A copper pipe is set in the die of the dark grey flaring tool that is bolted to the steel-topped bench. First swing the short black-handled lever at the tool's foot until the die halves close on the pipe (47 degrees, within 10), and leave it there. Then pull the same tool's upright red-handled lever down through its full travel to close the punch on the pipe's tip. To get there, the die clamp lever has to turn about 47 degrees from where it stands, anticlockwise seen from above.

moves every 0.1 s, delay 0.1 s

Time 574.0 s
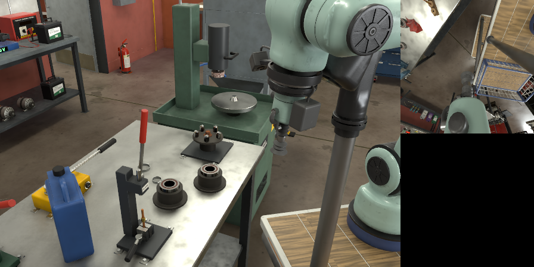C528 R528567363493600502582505556040e623527380

hold
R498494497499500500500
R495485493498500501500
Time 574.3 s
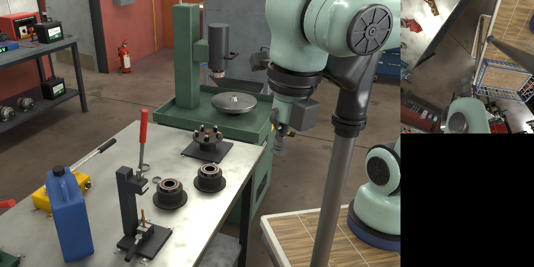C528 R528567363493600501582505556040e623527380

R491474491496502501500
R487464490494504501500
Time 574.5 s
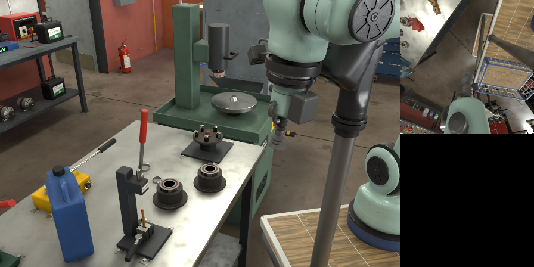C528 R527563361492600499583507556040e621527380

R485457496491507502500
R486454507489508502500
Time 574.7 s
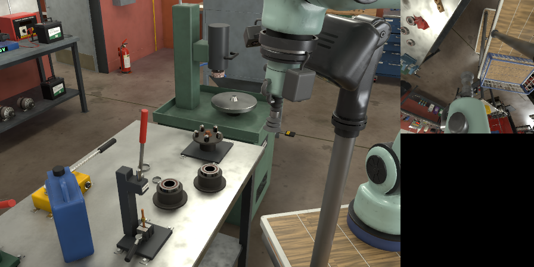C528 R523554360491599494585510552040e617526381

R488459522488509503500e489490521
R492467535487510504500e499488526
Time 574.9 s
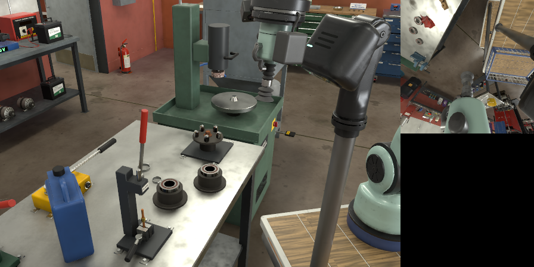C528 R520544363489598486588516545040e613524385

R496476543487511504500e508487530
R498485547488512504500e513489528
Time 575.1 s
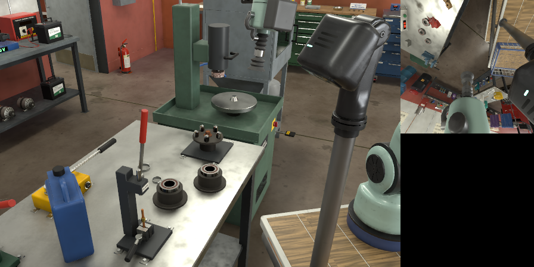C528 R519537371484596477590523536040e613522390

R500492549489512505500e515494518
R501496550490513505500e514497508
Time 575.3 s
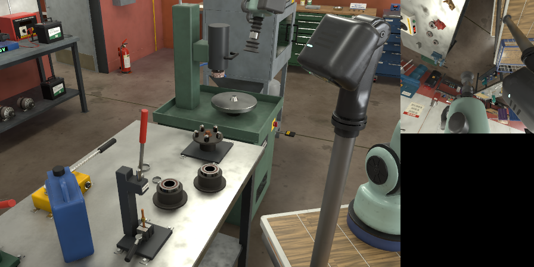C528 R518535382479593470593529525040e615519397

R501499551491514504500e511500501
R501503551493515504500
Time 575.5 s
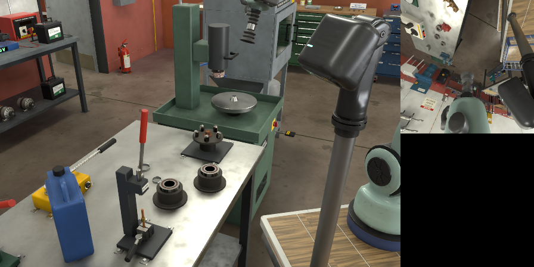C528 R518534394472590466593533513040e619518399

R501506551496515503500
R501508551498515501500
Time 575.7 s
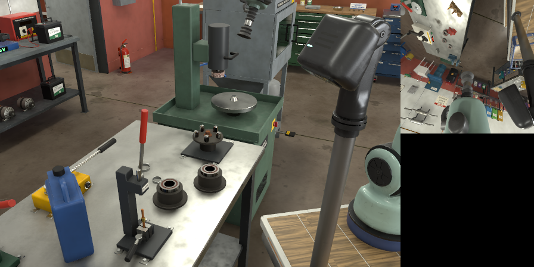C528 R518535405466587465593537500040e620519399

R500511551499516500500e495500499
R499514550500516500500e492500499
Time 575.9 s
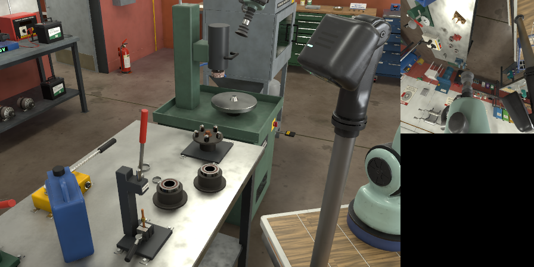C528 R518538417462586467592537488040e620518399

R498516548500516499500e491499503
R498519548500517499500
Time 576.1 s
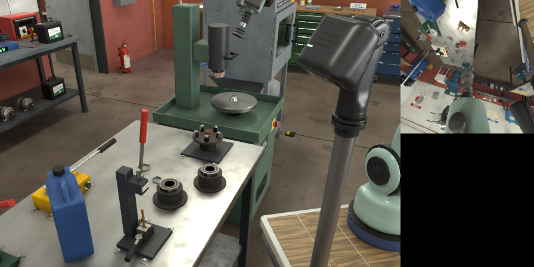C528 R518541428458586472590537477040e619518399

R496522546499516499500
R495525544499516499500
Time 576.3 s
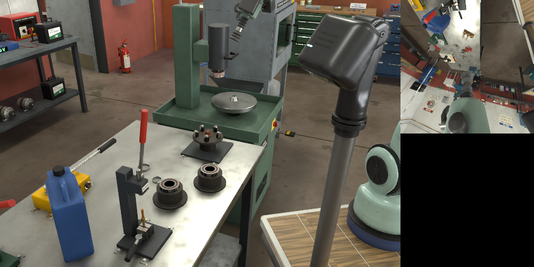C528 R517546439455586477587536465040e617518401

R493528542498516499500
R492531539498516499500
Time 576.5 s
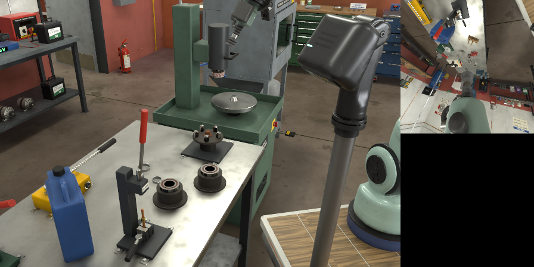C528 R515552449454587482582534454040e614517404

R490535535497515499500
R488539530496514499500e489496527
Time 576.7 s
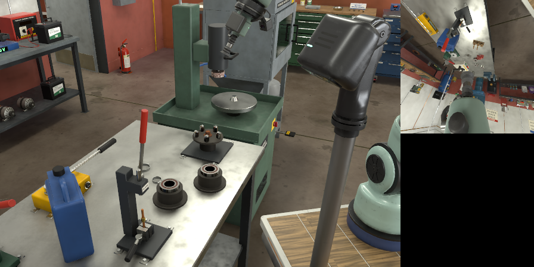C528 R513559458452587485576532444040e612516409

R486542525496514499500
R484543520496514499500
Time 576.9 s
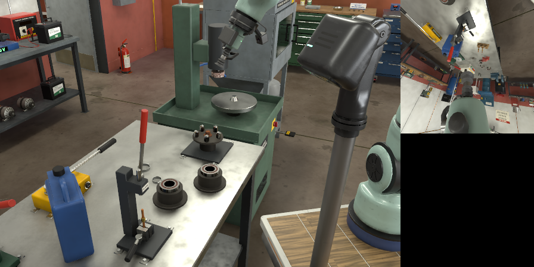C528 R510568465452587487570529435040e610515415

R482545514495513499500
R481546508495512498500
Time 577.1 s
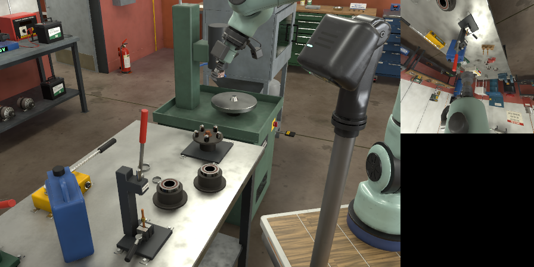C528 R506579469451587489563526427040e608514425

R479547502495512498500
R478547496495511499500
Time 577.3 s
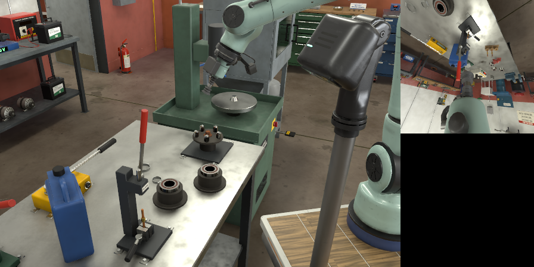C528 R502589471452587490557522420040e607514438

R478546492495510499500
R478545488495509499500
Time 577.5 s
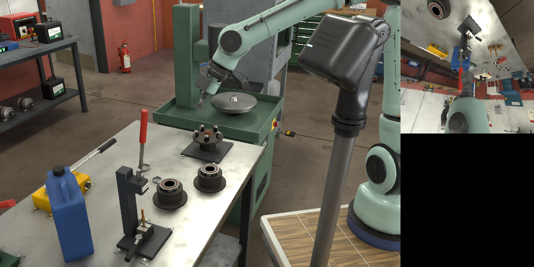C528 R497600470452587490550517415040e604516450

R478545485496508499500
R478545483497508499500
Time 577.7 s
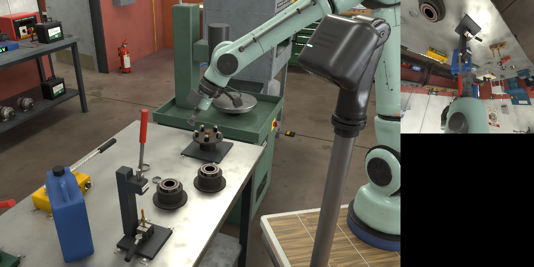C528 R492610467452587489544514411040e597519456

R478543481498506499500
R478542479500503499500
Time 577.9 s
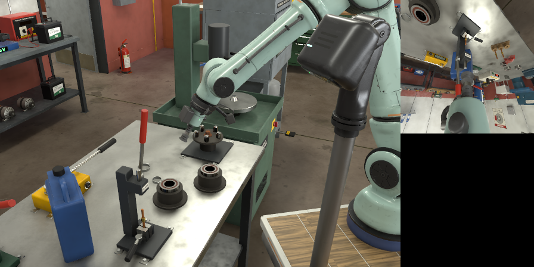C528 R486620463453588490540511409040e589522459

R479541478
R479541477502500500500
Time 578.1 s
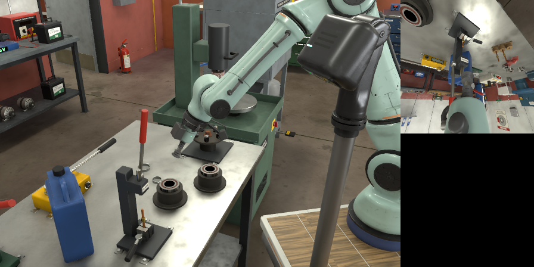C528 R481630458453588491538511408040e579525457

R479541477
R478540475502501500500
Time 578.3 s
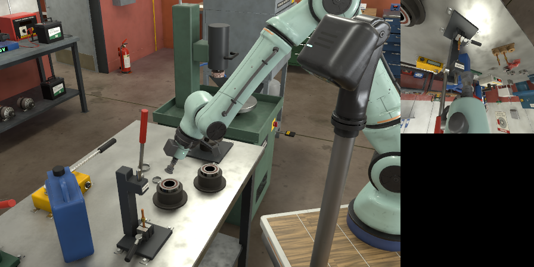C528 R476640453454588492539512408040e569528453

R478539475503501500500
R479538474
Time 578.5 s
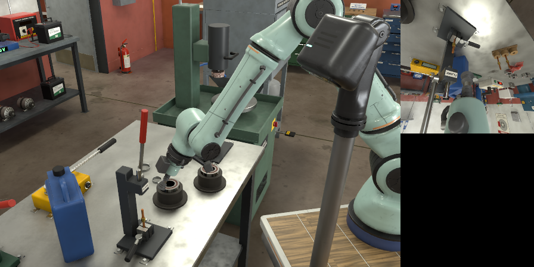C528 R471649448454588493538513408040e559533446

R480537477502501501500
R481535480502501501500
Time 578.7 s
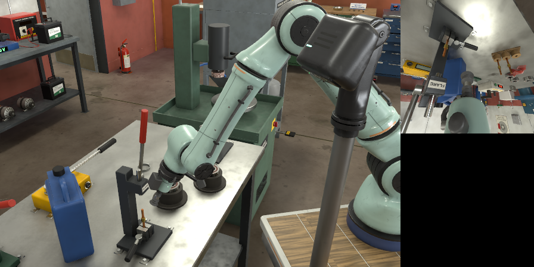C528 R467658443454588494538514408040e550538437

R485528484
R489521491501500500500
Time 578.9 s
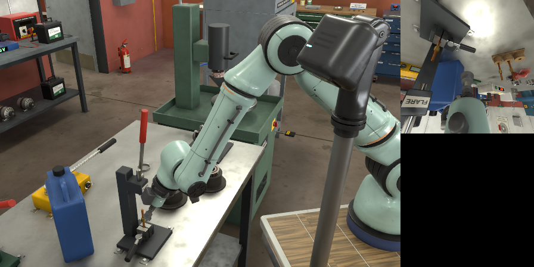C528 R462665439453588496537515408040e543545429

R494512496
hold
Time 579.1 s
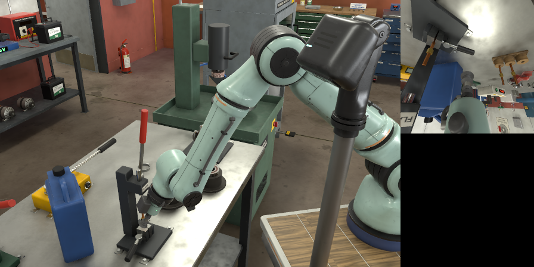C528 R460670437454588496537516408040e539549425

hold
R501499499
hold
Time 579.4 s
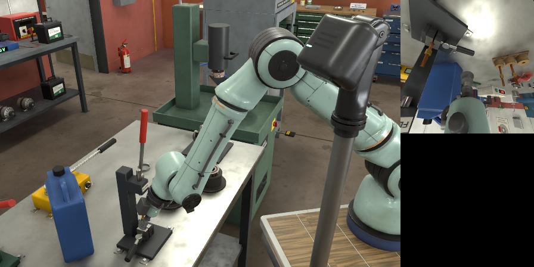C528 R460670437453588496537516408040e538550425

hold
hold
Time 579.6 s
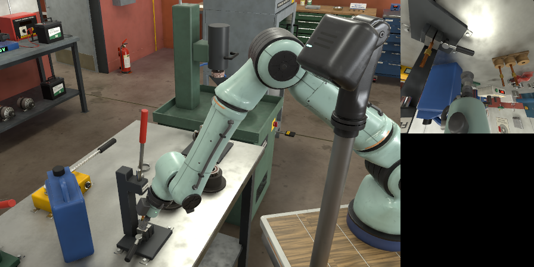C528 R460670437453588496537516408040e538550425

R502498499
hold
hold
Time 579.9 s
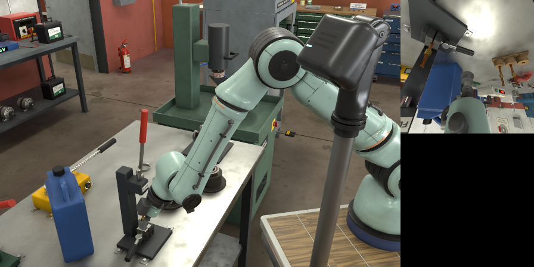C528 R460670437453588496537516408040e538550424

R499500500
R494506499501500500500
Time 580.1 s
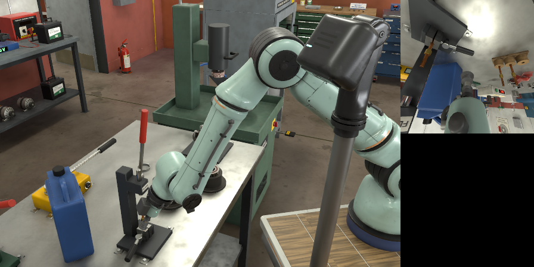C528 R460670437453588496537516408040e538550424

R489514498502500501500
R483521499504500501500
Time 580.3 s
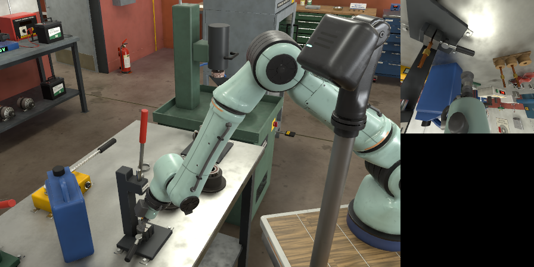C528 R458672437453588497537517409040e537552424

R479525499505500501500
R479527499505500501500
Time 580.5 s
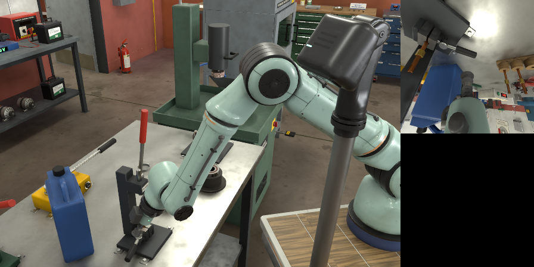C528 R454678437453588500537520409040e533557420

R481526500505500501500
R482525501504500501500
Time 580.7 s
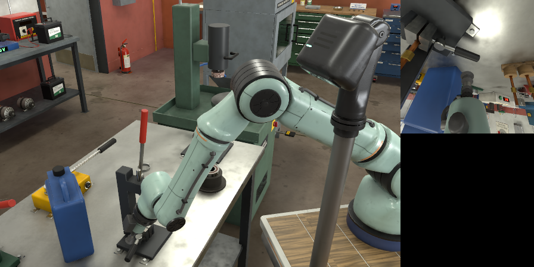C528 R449684436452588503537523410040e529564416

R484523501503500501500
R490520501
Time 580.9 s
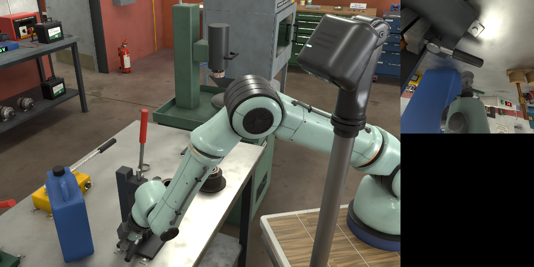C528 R445690437452587506537526411040e525572413

R497516498
R505508495
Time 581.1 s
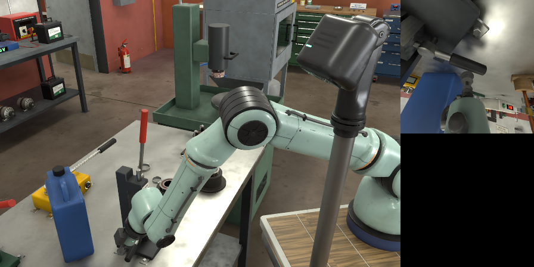C528 R443694437452587506537527411040e523577412

R513502493
R517499494
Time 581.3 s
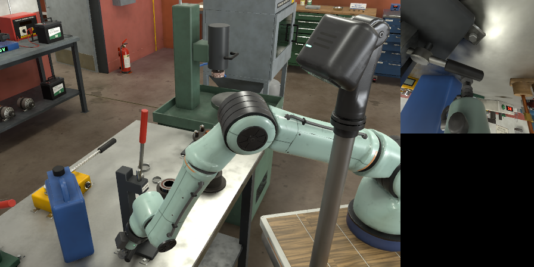C528 R444696436452587506537527411040e523579410

R520499495499499500500
R524501496499499499500
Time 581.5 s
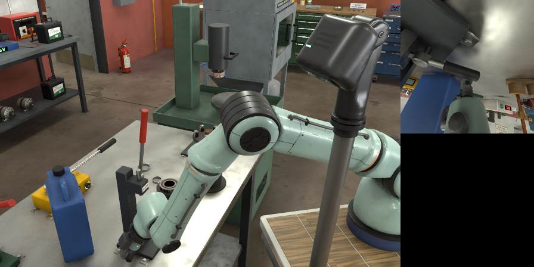C528 R447696435451587506537527411040e524578408

R525501499499499499500
R523502501
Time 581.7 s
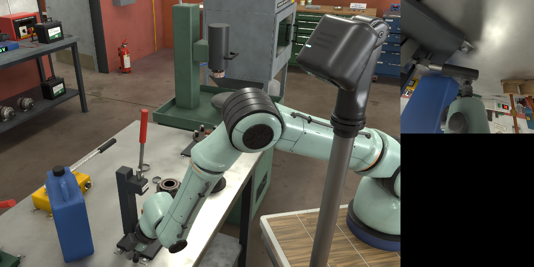C528 R451696434451587504538526411040e525576407

R521502503499500499500
R519501504499500499500
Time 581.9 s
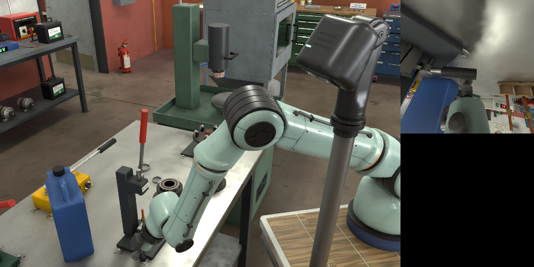C528 R455696434451587504539525411040e525575407

R516501505
R512501503
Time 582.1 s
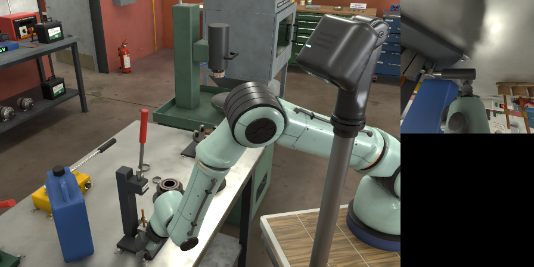C528 R458696435451587503539524411040e526573408

hold
hold
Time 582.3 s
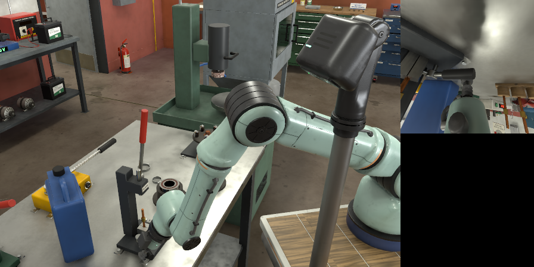C528 R459696435451587503539524411040e526573408

hold
R500497497
R496492493
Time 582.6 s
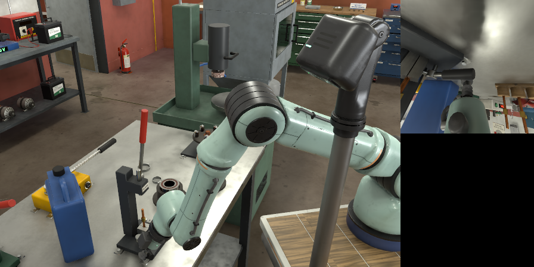C528 R459696435452587503539524411040e526573408

R499481493499500500500
R505472496500500499500
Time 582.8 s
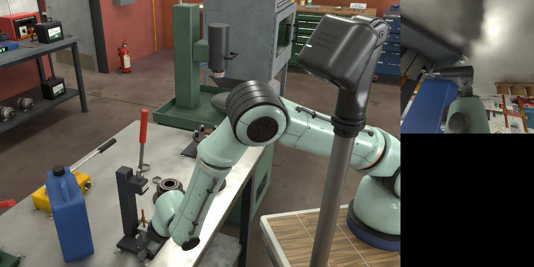C528 R458695434452588503539524411040e527572407

R508463499500500498500
R507457502500500498500
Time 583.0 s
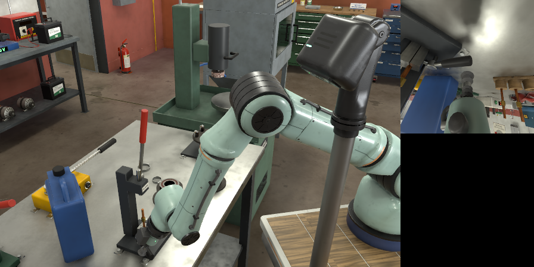C528 R459689433453588503539524411040e529567408

R503453507501501498500
R498451509501501498500
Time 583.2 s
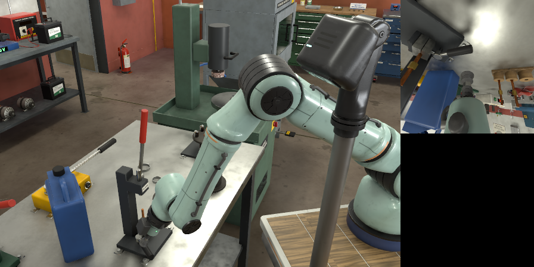C528 R460680434454589503539523411040e534558412

R495450511502501498500
R493450512503501499500
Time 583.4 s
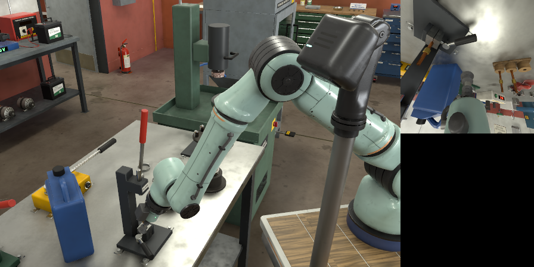C528 R460669436455589504539523411040e539551416

R492450513503501499500
R491451514504501499500
